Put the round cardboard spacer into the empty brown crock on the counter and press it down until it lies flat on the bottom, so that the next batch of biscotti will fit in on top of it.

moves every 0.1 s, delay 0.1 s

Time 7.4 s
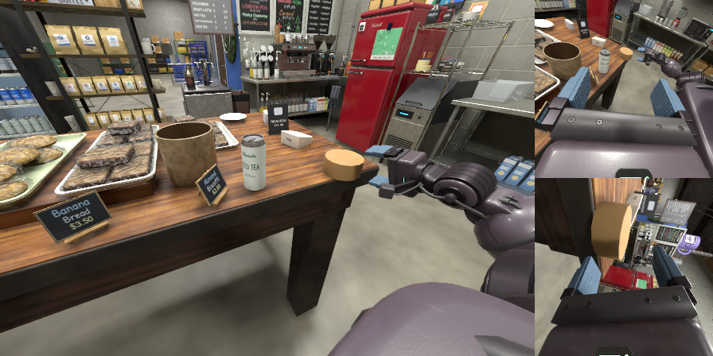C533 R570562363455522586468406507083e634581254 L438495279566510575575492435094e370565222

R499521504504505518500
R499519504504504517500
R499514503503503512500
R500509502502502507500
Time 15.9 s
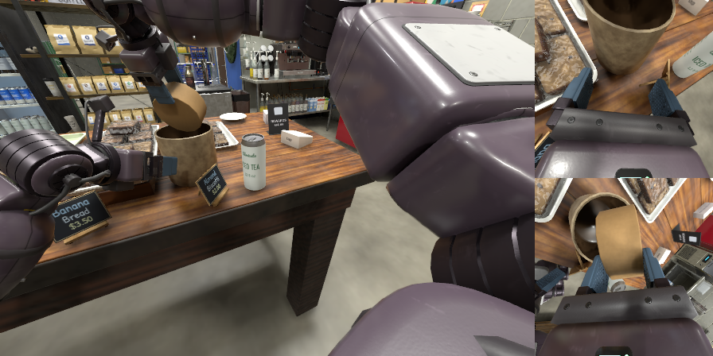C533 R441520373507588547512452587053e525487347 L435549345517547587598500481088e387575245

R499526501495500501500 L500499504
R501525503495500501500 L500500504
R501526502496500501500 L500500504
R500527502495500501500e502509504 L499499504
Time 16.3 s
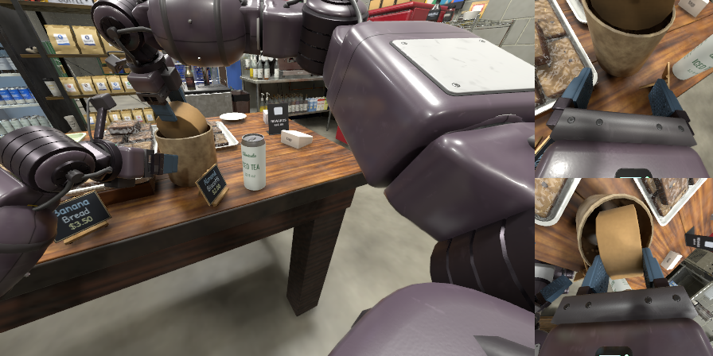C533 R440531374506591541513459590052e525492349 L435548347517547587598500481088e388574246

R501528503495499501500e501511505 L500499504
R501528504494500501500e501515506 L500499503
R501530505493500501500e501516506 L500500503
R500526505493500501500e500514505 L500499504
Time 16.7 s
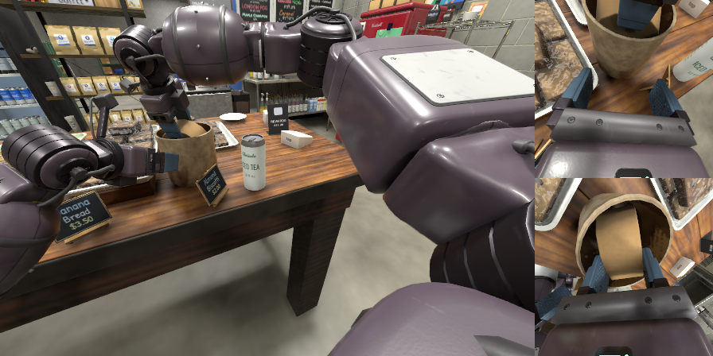C533 R441543375505594533513466593052e526497352 L435548349517547587598500481088e388574247

R500521503494500501500 L500499503
R500514501 L501499502
R500508501
hold
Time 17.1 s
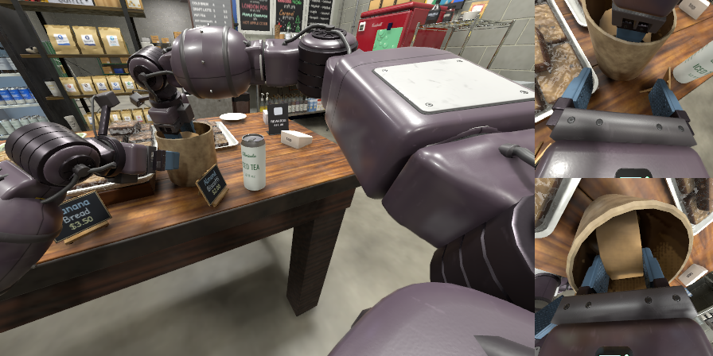C533 R441550376504596527514473595052e526502353 L435548350517547587598500481088e388573248

hold
R500504501
hold
R500504501499500500510
R500502500499500500509
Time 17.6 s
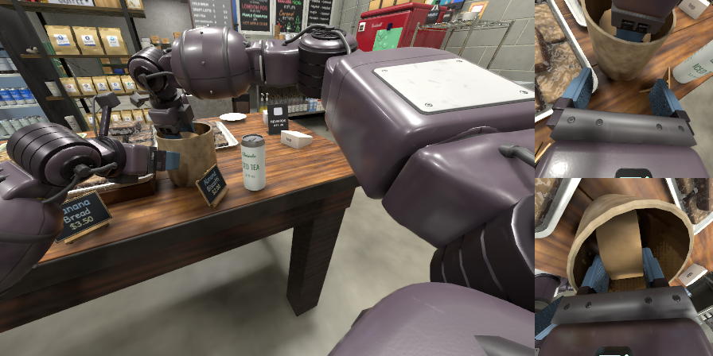C533 R441550376503596527514472595052e526502354 L435548350517547587598500481088e388573248

R500500500
R500499500
hold
hold
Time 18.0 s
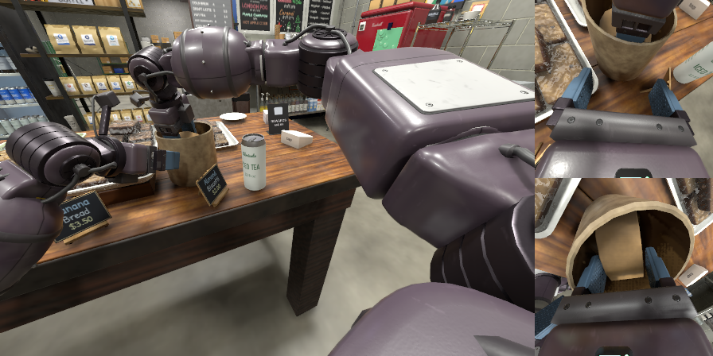C533 R441550376504596527514473595061e526502353 L435548350517547587598500481088e389573248

hold
hold
hold
hold
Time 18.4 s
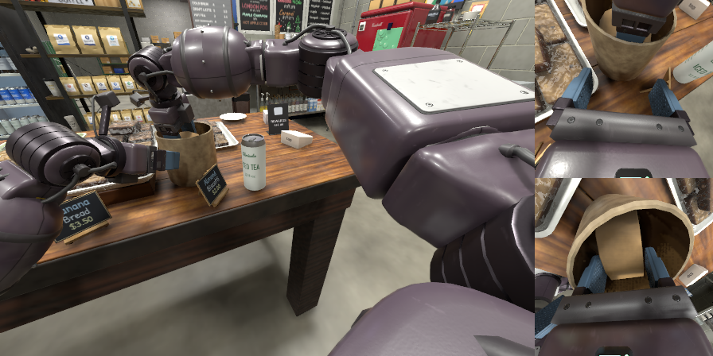C533 R441550376503596527514473595061e526502353 L435548350517547587598500481088e389573248

R500494498
R499489497
R499485496
R499486496
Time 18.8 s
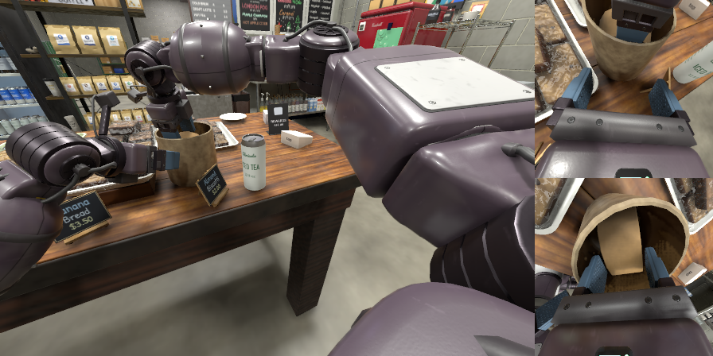C533 R441547375503596527514473595061e526501353 L435548350517547587598500481088e389573248

R500491498
hold
R500501500
hold
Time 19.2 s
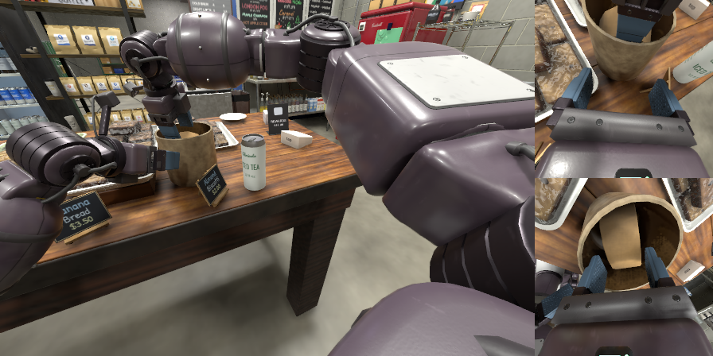C533 R441544374503596527514473595061e526500352 L435548350517547587598500481088e389573248

R500500500500500500460 L500499501
R500500501498500500460 L502499507
R501499502497500500460 L503499513
R501499505493500501500 L505500519
R502497507490500502460 L505499520
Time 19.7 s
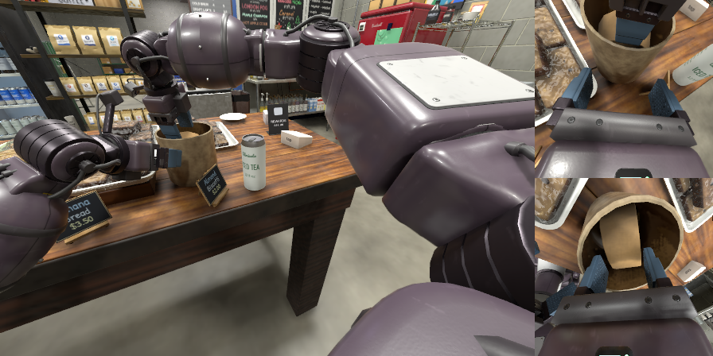C533 R441544375504597525514475596049e526500353 L435547353517546587598500481088e390572250

R502497508489499502465 L506499518
R502497508489499501500 L504499514
R501498506492500501500 L502499510
R500499504495500501500 L501499507
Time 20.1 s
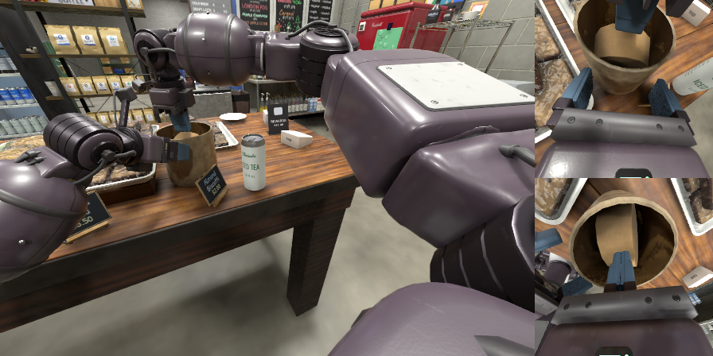C533 R441542378501599510513490599000e525502353 L438547360517547587598500481088e393570255

hold
R501499500499500500500
L499500500
R500500500
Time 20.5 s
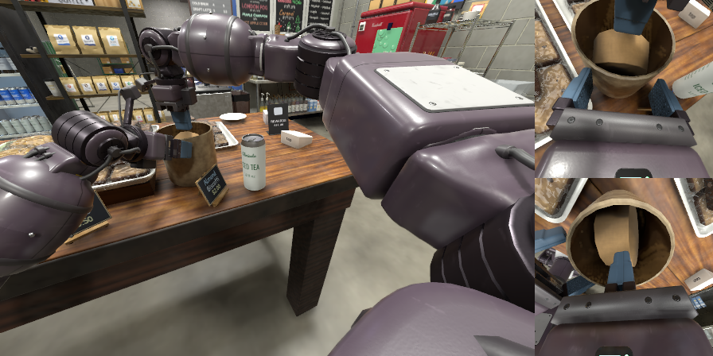C533 R441542379501600505513495599000e525503353 L438547362517547587598500481088e394569256

R500500501
R501500506499500500500
R502501511498500500500 L499500501
R503502518497500501500 L498500503
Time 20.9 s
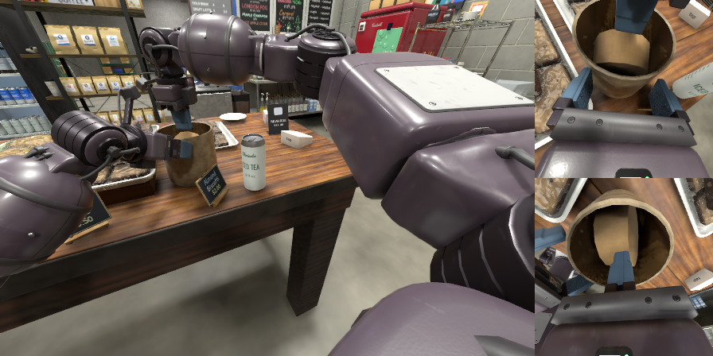C533 R442542379501600505514495599000e525503353 L438547362517547587598500481088e394569256

R503504521497500501500 L498500503
R502511517497500500500 L498500502
R501518508 L499500501
R500521502500500500500 L499500501
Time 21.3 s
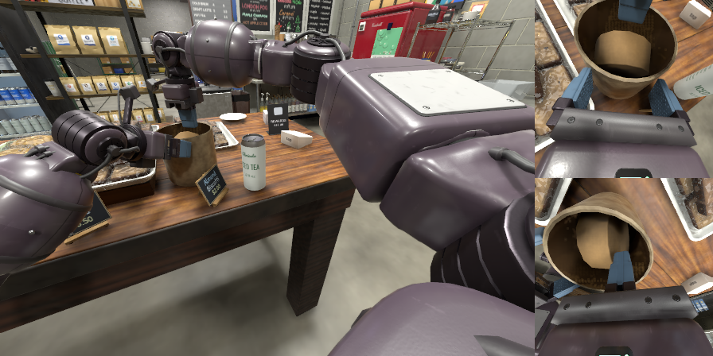C533 R443544387500600500514500599000e523506354 L437547363517547587598500481088e394569256

R500519499
R499511494
R498502489
R498496487
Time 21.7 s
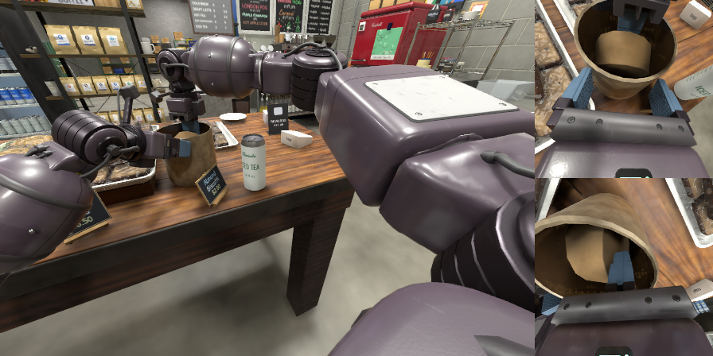C533 R443551386500600500514500599000e524509355 L437547363517547587598500481088e394568256

R498495487
R498494487
R498493488
R497490486
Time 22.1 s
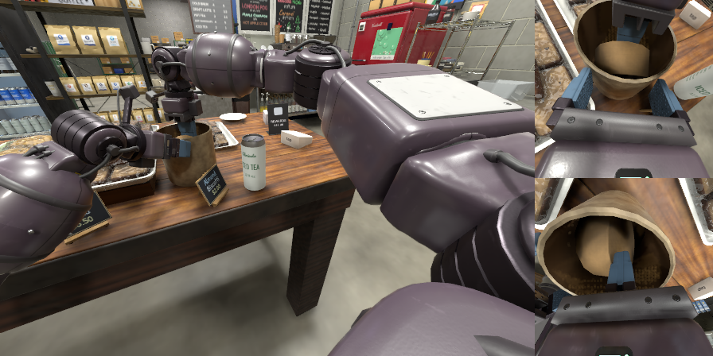C533 R442550382500600501514499599000e525508355 L437547362517546587598500480088e394569256

R497489486
R497489485
R497490485
R497492487
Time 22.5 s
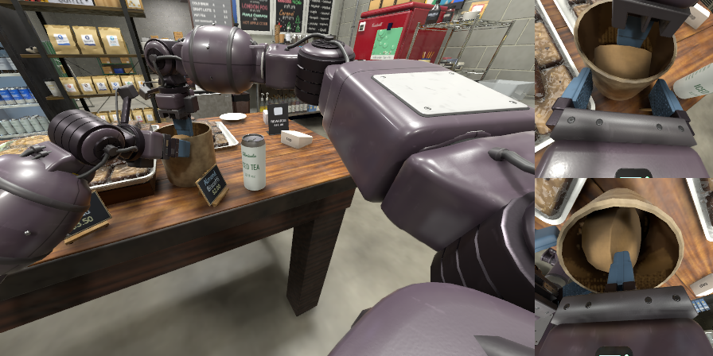C533 R442546377500600501514499599000e526506354 L437547362518546587598500480088e394569256

R498495490
hold
R499499496
hold
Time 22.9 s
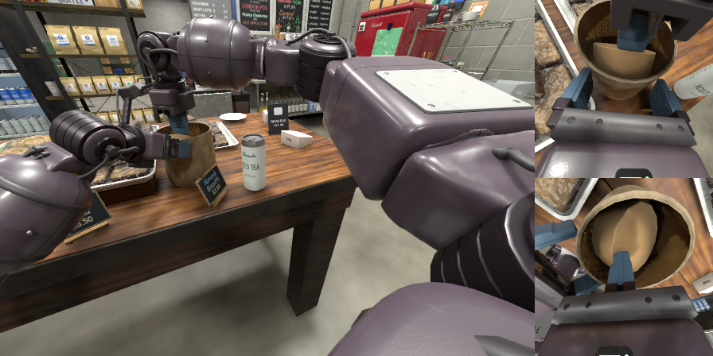C533 R441544374500600501514499599000e526504354 L437547362517546587598500481088e394569256

hold
R499503498
R498506498
R497512497
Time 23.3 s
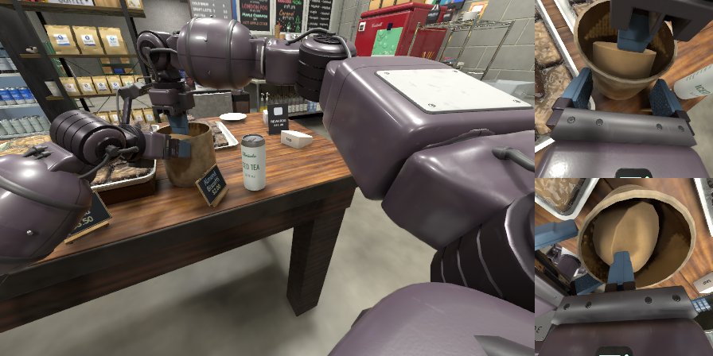C533 R441544374500600501514499599000e526504354 L437547362517547587598500481088e394569256

R497517497
R497521497
R498522498
R498522498e500506502
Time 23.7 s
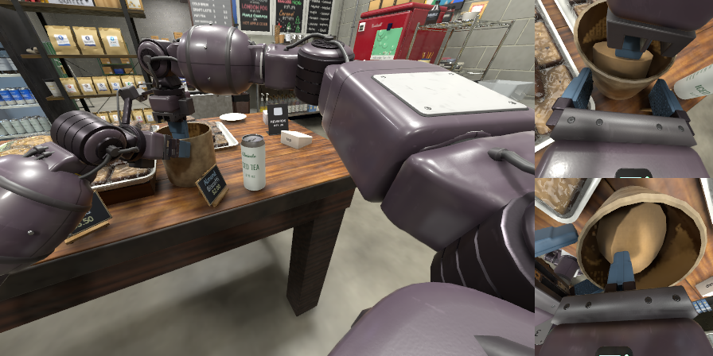C533 R440548373500600500514500599000e525506355 L437547363517546587598500481088e394569256

R498522499
R499518500
R500515500
hold
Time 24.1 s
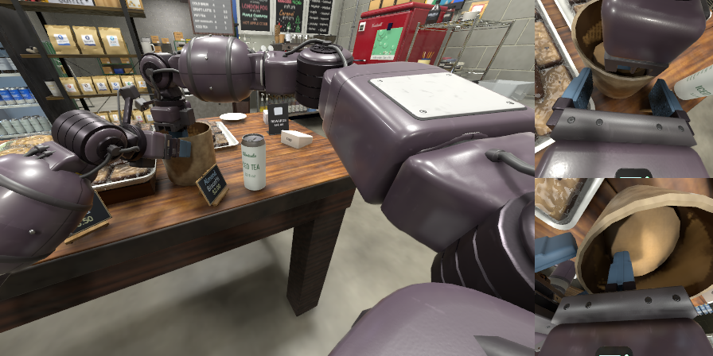C533 R440553372499600500514500599000e526508355 L437547363517547587598500481088e394569256

hold
hold
R501503503
R500501505
R500500511
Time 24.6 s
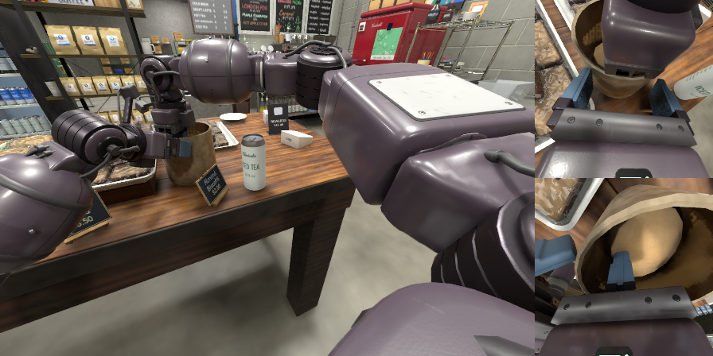C533 R440554372500600500514500599000e526508355 L437547363517547587598500481088e394568256

R500501514
R501506512
R500512506
R500516503
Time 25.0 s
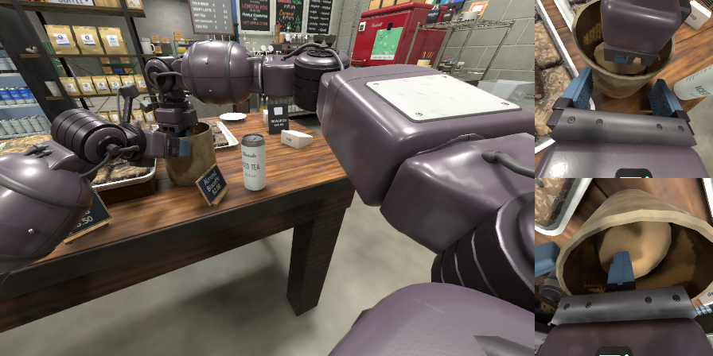C533 R440556376500600500514500599000e525509355 L437546363517546587598500481088e394568256

R500520501
R500525502
R500522502
R500513500
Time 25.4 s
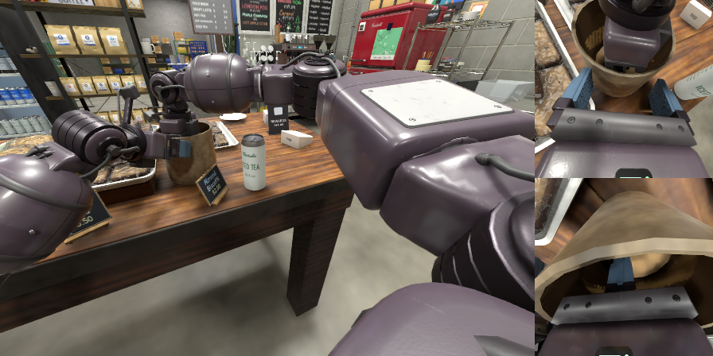C533 R440563377500600500514500599000e525512355 L437547363517547587598500481088e394568256

R500505499
hold
hold
hold
